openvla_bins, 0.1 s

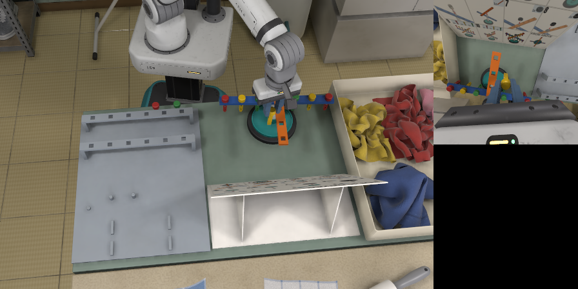R 146 -92 1163, -1 50 87, -95 27 -17, 21. Camera 1208, 1 -50 -87

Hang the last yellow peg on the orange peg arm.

136 126 129 128 128 128 0
